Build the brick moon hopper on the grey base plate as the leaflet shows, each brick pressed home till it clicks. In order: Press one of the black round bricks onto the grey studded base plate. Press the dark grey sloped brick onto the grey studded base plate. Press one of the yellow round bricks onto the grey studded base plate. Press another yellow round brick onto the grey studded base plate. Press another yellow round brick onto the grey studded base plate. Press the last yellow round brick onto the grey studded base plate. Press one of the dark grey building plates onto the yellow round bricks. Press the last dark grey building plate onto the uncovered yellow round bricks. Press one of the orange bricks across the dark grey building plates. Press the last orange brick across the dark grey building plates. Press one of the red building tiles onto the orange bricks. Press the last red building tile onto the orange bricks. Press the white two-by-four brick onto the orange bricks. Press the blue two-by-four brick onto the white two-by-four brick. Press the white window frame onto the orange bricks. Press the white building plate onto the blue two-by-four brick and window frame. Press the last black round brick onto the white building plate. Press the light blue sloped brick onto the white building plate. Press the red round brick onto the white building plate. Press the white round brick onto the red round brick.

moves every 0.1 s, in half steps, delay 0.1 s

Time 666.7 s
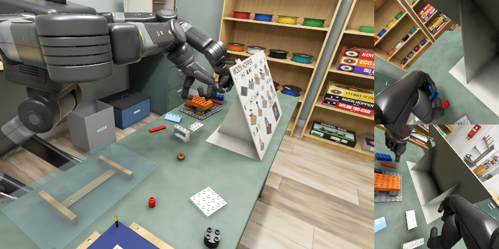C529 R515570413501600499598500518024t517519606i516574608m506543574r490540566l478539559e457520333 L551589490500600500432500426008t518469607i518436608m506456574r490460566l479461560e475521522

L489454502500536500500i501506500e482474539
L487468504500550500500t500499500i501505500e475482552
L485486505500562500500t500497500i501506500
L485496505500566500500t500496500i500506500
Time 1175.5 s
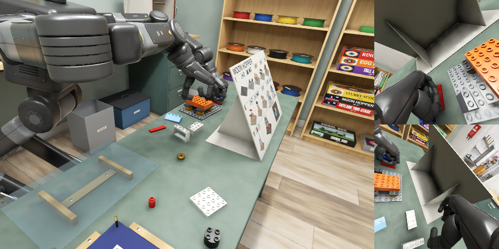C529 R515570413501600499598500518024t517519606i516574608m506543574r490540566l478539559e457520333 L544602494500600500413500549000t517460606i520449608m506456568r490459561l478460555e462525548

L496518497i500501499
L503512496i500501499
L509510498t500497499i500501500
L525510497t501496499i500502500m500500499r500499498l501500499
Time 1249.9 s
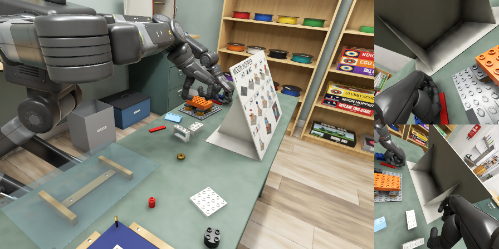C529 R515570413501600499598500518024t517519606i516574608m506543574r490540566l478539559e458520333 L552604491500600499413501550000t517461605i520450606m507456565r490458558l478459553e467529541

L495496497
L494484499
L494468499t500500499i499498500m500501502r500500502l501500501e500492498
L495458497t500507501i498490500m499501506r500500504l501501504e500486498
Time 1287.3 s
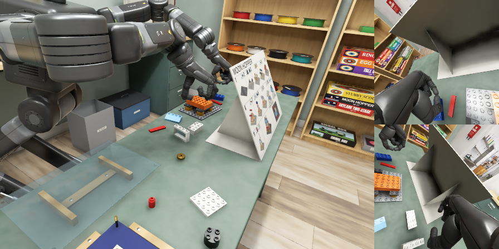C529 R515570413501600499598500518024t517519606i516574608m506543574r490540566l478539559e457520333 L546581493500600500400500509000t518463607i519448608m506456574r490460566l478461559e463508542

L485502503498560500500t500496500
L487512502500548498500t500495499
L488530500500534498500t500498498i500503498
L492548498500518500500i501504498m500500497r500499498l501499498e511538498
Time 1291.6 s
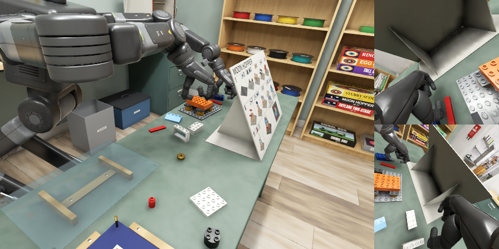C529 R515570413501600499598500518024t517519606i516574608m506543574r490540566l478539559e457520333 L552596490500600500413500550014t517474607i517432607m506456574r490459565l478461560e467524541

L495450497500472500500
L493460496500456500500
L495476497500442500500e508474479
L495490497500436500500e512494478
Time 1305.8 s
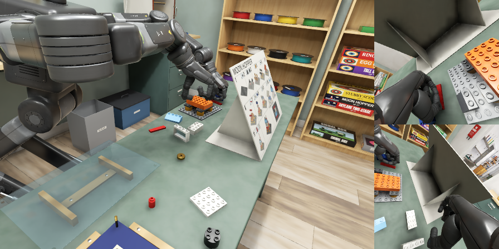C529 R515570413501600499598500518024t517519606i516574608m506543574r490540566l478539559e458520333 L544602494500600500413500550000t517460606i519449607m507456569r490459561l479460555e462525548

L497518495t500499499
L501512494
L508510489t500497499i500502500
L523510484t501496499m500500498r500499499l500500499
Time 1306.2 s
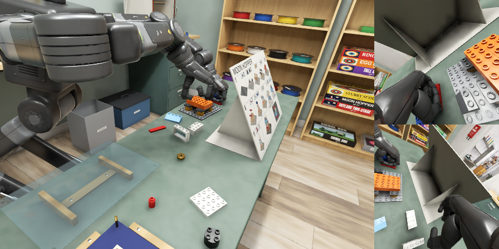C529 R515570413501600499598499518024t517519606i516574608m506543574r490540566l478539559e458520333 L545604494501600499413501550000t517461605i520450606m507456569r490459561l479460555e463526547

L533510478i500502500m500500497r500499498l500500498e529522459
L530510481t501495499
L517510487m500499498r500499498l500499498
L505510493
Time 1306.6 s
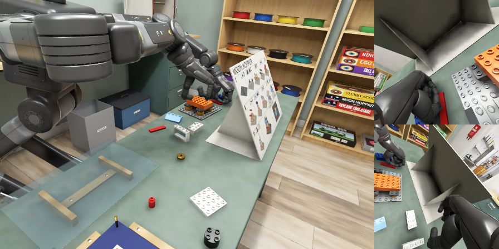C529 R515570413501600499598500517024t517519606i516574608m506543574r490540566l478539559e458520333 L551604491500600499413501550000t517461605i520450606m507456566r490458559l478460553e467528541

L497506495
L495496497
L495484497t501496499
L495468497t501501500i500498500m500501501r500501501l501501501
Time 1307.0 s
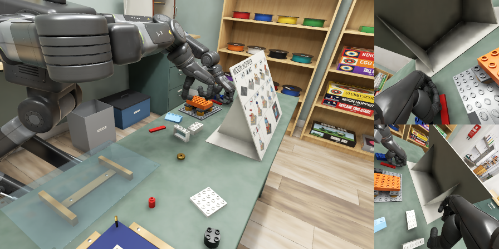C529 R515570413501600499598500518024t517519606i516574608m506543574r490540566l478539559e458520333 L552604490500600500413500550000t517460606i519449607m507455565r490457558l478459552e467528540

L495456497t500507501i499490501m499501505r499500503l501502503
L495468497t500512501i498484500m499501507r500501505l501502506
L495488497t499512500m500500505r500501503l500501505
Lt500508500m500499503r500500502l500500504
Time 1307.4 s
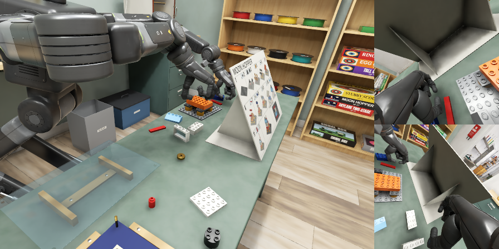C529 R515570413501600499598499518024t517519606i516574608m506543574r490540566l478539559e457520333 L552598490500600500413500550007t517469607i518437608m506457571r490458562l479461557e466525541

Lt500503500m500500502r500500502l500500502
Li500499500m500500503
L495496497r500500502
L495488497m500500501r500501501
L496474497500494500500r500501501
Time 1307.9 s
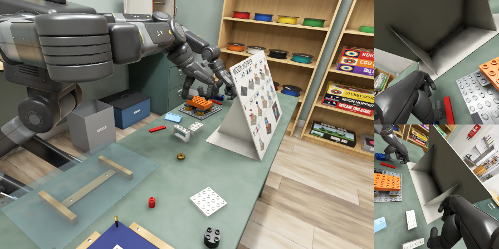C529 R515570413501600499598500518024t517519606i516574608m506543574r490540566l478539559e457520333 L552598490500600500413500550014t517474607i517432608m506456574r490459564l479461559e466525541

L496456497500486500500r500501501e501478496
L495452497500472500500e502464492
L493460496502456500500e503456484
L495476497502444500500e507464477
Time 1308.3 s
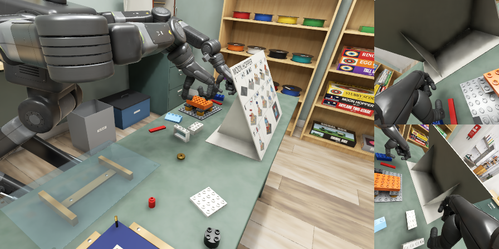C529 R515570413501600499598500518024t517519606i516574608m506543574r490540566l478539559e458520333 L552590490500600499409500541014t517474607i517432608m506456574r490460566l479461560e466519542

L495490497500436500500e515472466
L495498497500432500500e517490467
L495500497500432500500e520514469
L495502497500432500500
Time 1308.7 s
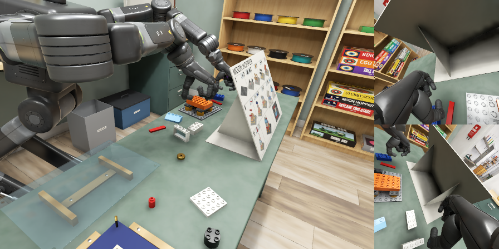C529 R515570413501600499598499518024t517519606i516574608m506543574r490540566l478539559e457520333 L552587490500600500400500500014t517474607i517432608m506456574r490460566l479461560e467511537

L495502497500432500500
L496500497500434500500
L495500497500436500500
L496502499502444500500e523510445
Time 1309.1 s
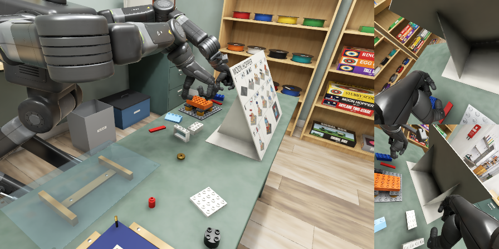C529 R515570413501600499598500518024t517519606i516574608m506543574r490540566l478539559e458520333 L551587490500600500411500455014t517474607i517432608m506456574r490460566l479461560e471513529

L496504499502460500500
L496508497500474500500
L496516499500488500500
L496520497
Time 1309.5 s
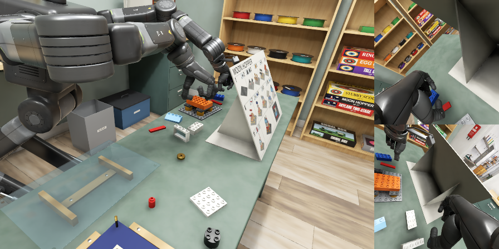C529 R515570413501600499598499518024t517519606i516574608m506543574r490540566l478539559e458520333 L551588490500600500428500430014t517474607i517432608m506456574r490460566l479461560e474513521

L496518499
L496512497
hold
hold
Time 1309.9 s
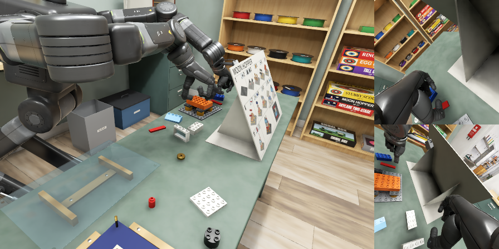C529 R515570413501600499598500518024t517519606i516574608m506543574r490540566l478539559e458520333 L551591490500600500429500429014t517474607i517432608m506456574r490460566l479461560e475515521

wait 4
L496492499t500495500i500505500
L496482499500502500500
L496464499500510500500i500505500
L494452499500520500500i501505500
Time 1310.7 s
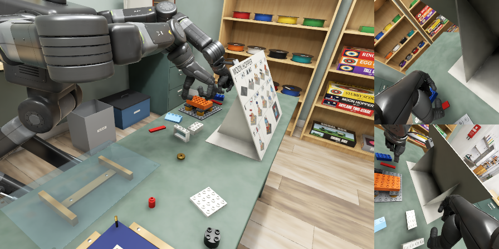C529 R515570413501600499598500518024t517519606i516574608m506543574r490540566l478539559e458520333 L551590490500600500429500430009t517470607i518436608m506456574r490460566l479461560e475514521

L489456502500536500500t500499500i501505500
L485470503500550500500t500498500i501505500e475486552
L485486505500562500500t500497500i500505500e472492558
L485494505500566500500t500496500i500505500
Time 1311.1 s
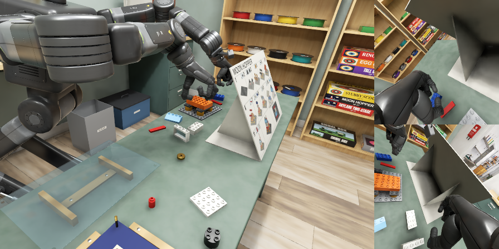C529 R515570413501600499598500518024t517519606i516574608m506543574r490540566l478539559e458520333 L550582491500600500415500448004t517468607i519441608m506456574r490460566l479461560e471509529

L484500507500566500500i500505500
L483500505500566500500t500497500i501505500
L483502505500568500500t500497500
L483500503500568500500t500497499
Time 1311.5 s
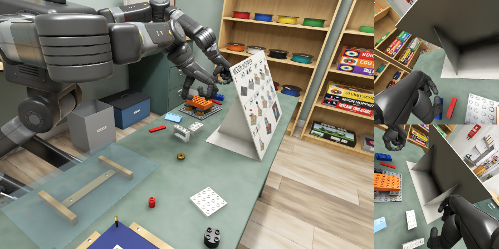C529 R515570413501600499598500518024t517519606i516574608m506543574r490540566l478539559e457520333 L547581492500600500400500491000t517464607i519447608m506456574r490460566l479461560e464510540

L485500505500566500500t500496499e481524533
L485502503498560500500t500495500
L487514504500548500500
L489530502500532500500t500499498i500503498m500500499
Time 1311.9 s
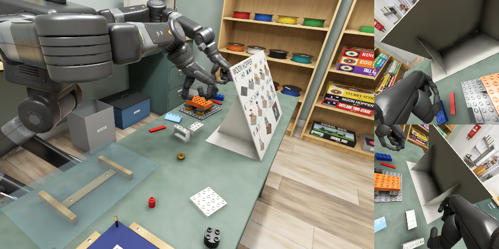C529 R515570413501600499598500518024t517519606i516574608m506543574r490540566l478539559e457520333 L545581494500600500407500536000t517461607i519448608m506456574r490460566l479461560e460513548

L492548498500518500500t500498498m500500497r500500498l500500498
L493560496t501498498r500500497
L495550497m500500497r500500497l501500497
L496530497m500500497r500500497
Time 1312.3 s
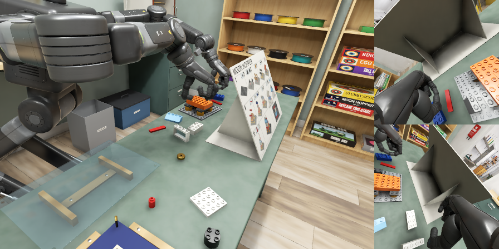C529 R515570413501600499598500518024t517519606i516574608m506543574r490540566l478539559e457520333 L544589494500600500413500550000t517460606i519449608m506456572r490460564l478461558e460520549

L496512497r500499498l500499498
Lm500500498
L495500497
hold
hold
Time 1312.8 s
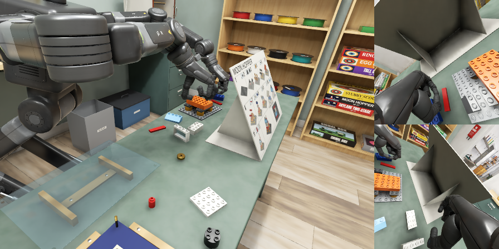C529 R515570413501600499598499518024t517519606i516574608m506543574r490540566l478539559e457520333 L544593494500600500413500550000t518460606i519449608m506456568r490459561l478460555e460522549

Lt500498499
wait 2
L496514497i500502499e508510491
L496530497
L496540497i501501499
L496542497
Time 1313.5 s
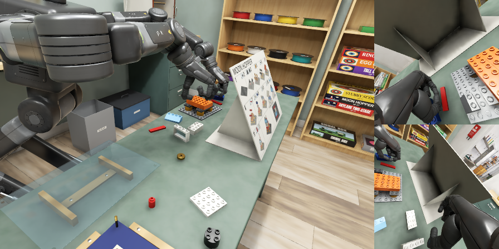C529 R515570413501600499598499518024t517519606i516574608m506543574r490540566l478539559e457520333 L544597494500600500413500550000t517460606i519449608m506456568r490459561l478460555e461522549

L496536497t500499499
L495530497
L495522497
L495518497
